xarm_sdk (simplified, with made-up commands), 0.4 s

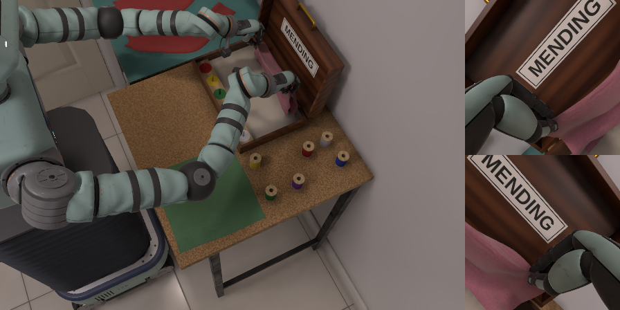R 719 -80 112, 33 1 -95, 95 0 33, 0, tips 13 32 104, 18 43 105, 4 46 105. L 719 116 110, 33 -1 -94, -94 0 -33, 0, tips 13 -30 104, 18 -41 105, 4 -45 104. Base. Camera 262 -674 1189, 19 40 -90, 90 -43 0
right.set_servo_cartesian([719.3, -80.1, 112.0, 161.0, -0.3, 90.1])
right.set_gripper_position(0)
right.move_thumb(13.4, 32.2, 103.9)
right.move_index(17.5, 42.6, 105.5)
right.move_middle(3.6, 45.9, 104.5)
left.set_servo_cartesian([719.5, 115.5, 110.0, -160.5, -0.3, -90.1])
left.set_gripper_position(3)
left.move_thumb(13.3, -29.7, 103.9)
left.move_index(18.4, -40.7, 105.1)
left.move_middle(4.1, -44.5, 103.7)
base.move(0.0, 0.0, 0.0)

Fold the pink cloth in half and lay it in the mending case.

right.set_servo_cartesian([675.2, -81.2, 67.6, 166.1, -0.2, 90.0])
right.move_thumb(14.6, 50.5, 96.1)
right.move_index(16.1, 27.6, 98.2)
right.move_middle(4.0, 41.1, 101.8)
left.set_servo_cartesian([675.9, 116.1, 66.5, -165.8, -0.3, -90.1])
left.set_gripper_position(0)
left.move_thumb(14.7, -48.1, 96.6)
left.move_index(15.7, -25.2, 97.4)
left.move_middle(4.0, -41.1, 102.1)
